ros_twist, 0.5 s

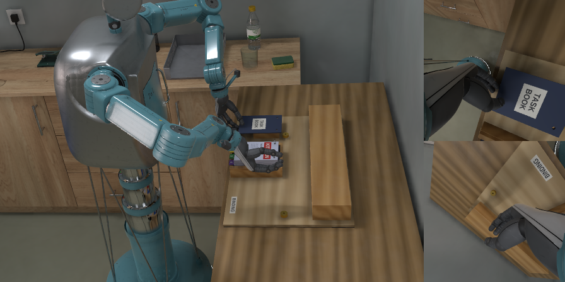R 528 -199 1028, 100 0 0, 0 0 -100, 17, tips 15 31 124, 21 63 125, 4 63 125. L 367 192 891, 64 -37 -67, 58 -33 74, 24, tips 15 -27 124, 21 -66 125, 5 -67 125. Base. Camera 599 -1634 2138, -15 80 -58, 99 11 -10

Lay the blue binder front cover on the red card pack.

right_twist: {linear: {x: 0.000, y: 0.000, z: 0.000}, angular: {x: 0.00, y: 0.00, z: 0.00}}
right_gripper: {position: 0.017}
right_thumb: {thumb_x: 0.000, thumb_y: 0.000, thumb_z: 0.000}
right_index: {index_x: 0.000, index_y: 0.000, index_z: 0.000}
right_middle: {middle_x: 0.000, middle_y: 0.000, middle_z: 0.000}
left_twist: {linear: {x: 0.027, y: -0.015, z: -0.002}, angular: {x: -0.09, y: -0.17, z: 0.00}}
left_gripper: {position: 0.008}
left_thumb: {thumb_x: 0.001, thumb_y: -0.014, thumb_z: -0.003}
left_index: {index_x: -0.001, index_y: 0.009, index_z: -0.002}
left_middle: {middle_x: 0.000, middle_y: 0.006, middle_z: -0.001}
cmd_vel: {linear: {x: 0.000, y: 0.000}, angular: {z: 0.000}}
